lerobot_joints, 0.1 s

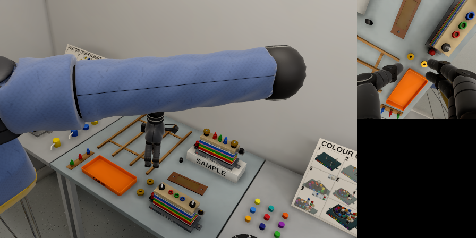R joints 97 47 -118 125 -69 -9 -44, 576 -249 170, -1 0 -100, -88 -48 1, 49, tips 0 -40 177, 15 31 178, -15 31 178. Torso joints 904. Base. Camera -131 -750 948, 72 41 -56, 54 -84 7
{"j1.pos": 97.3, "j2.pos": 47.2, "j3.pos": -118.5, "j4.pos": 125.3, "j5.pos": -68.6, "j6.pos": -8.5, "j7.pos": -43.6, "grip.pos": 32, "thumb_x.pos": 0.0, "thumb_y.pos": -39.8, "thumb_z.pos": 176.7, "index_x.pos": 15.2, "index_y.pos": 31.5, "index_z.pos": 177.7, "middle_x.pos": -15.2, "middle_y.pos": 31.3, "middle_z.pos": 177.8, "t1.pos": 903.8, "forward.pos": 0.0, "left.pos": 0.0, "turn_left.pos": 0.0}

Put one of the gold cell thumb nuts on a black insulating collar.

{"j1.pos": 96.3, "j2.pos": 46.1, "j3.pos": -118.7, "j4.pos": 124.2, "j5.pos": -67.9, "j6.pos": -9.1, "j7.pos": -48.1, "grip.pos": 29, "thumb_x.pos": 0.0, "thumb_y.pos": -35.9, "thumb_z.pos": 176.0, "index_x.pos": 15.2, "index_y.pos": 31.0, "index_z.pos": 177.7, "middle_x.pos": -15.2, "middle_y.pos": 30.8, "middle_z.pos": 177.7, "t1.pos": 903.8, "forward.pos": 0.0, "left.pos": 0.0, "turn_left.pos": 0.0}
